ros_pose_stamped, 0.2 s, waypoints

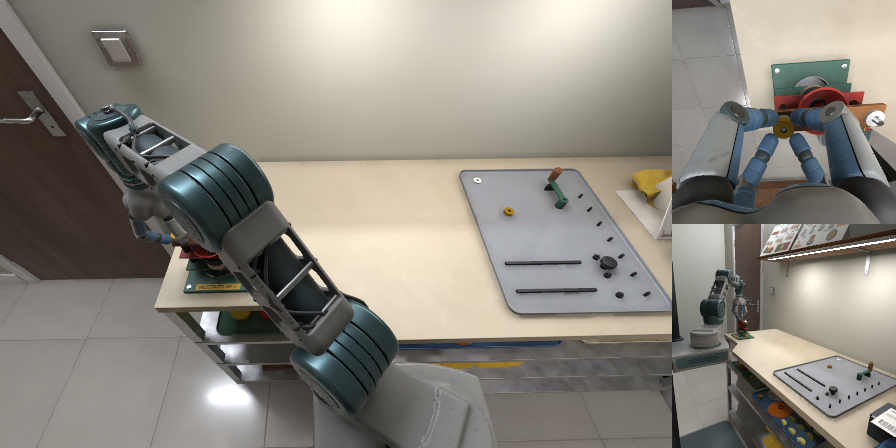R 463 493 165, 0 0 -100, -77 -64 0, 27, tips 0 -23 157, 24 0 157, 0 23 157, -24 0 157. Base. Head -3 52. Camera 16 160 734, 62 -3 -78, -5 -100 0
pose: {position: {x: 0.4634, y: 0.4931, z: 0.1647}, orientation: {x: 0.905, y: -0.425, z: 0.000, w: 0.002}}
gripper: {position: 0.0274}
thumb: {thumb_x: 0.0000, thumb_y: -0.0230, thumb_z: 0.1570}
index: {index_x: 0.0239, index_y: 0.0000, index_z: 0.1572}
middle: {middle_x: 0.0000, middle_y: 0.0234, middle_z: 0.1569}
ring: {ring_x: -0.0240, ring_y: 0.0000, ring_z: 0.1572}
base: {forward: 0.0000, left: 0.0000, turn_left: 0.000}
head: {pan: -0.050, tilt: 0.899}

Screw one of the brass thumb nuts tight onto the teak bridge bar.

pose: {position: {x: 0.4634, y: 0.4934, z: 0.1634}, orientation: {x: 0.807, y: -0.590, z: -0.001, w: 0.002}}
gripper: {position: 0.0280}
thumb: {thumb_x: 0.0000, thumb_y: -0.0240, thumb_z: 0.1569}
index: {index_x: 0.0224, index_y: 0.0000, index_z: 0.1572}
middle: {middle_x: 0.0000, middle_y: 0.0244, middle_z: 0.1569}
ring: {ring_x: -0.0225, ring_y: 0.0000, ring_z: 0.1572}
head: {pan: -0.049, tilt: 0.900}
